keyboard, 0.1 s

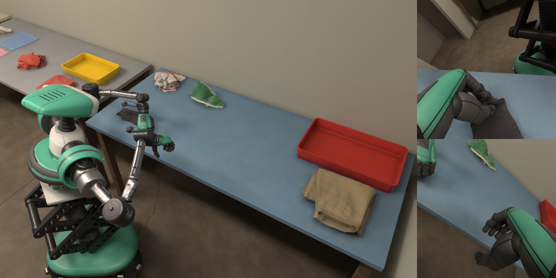R -257 1127 1117, -1 100 0, 54 0 84, 40, tips 15 19 124, 21 74 125, 4 75 126, -12 75 122, -28 77 109. L -414 1279 1397, -8 100 2, -12 -3 99, 2, tips 15 -35 125, 21 -52 126, 4 -52 126, -13 -51 122, -28 -52 109. Base. Camera 1296, -2 68 73, 100 3 0

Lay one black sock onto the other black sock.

L> x2 thumb 1 -3 -1 index 0 2 -1
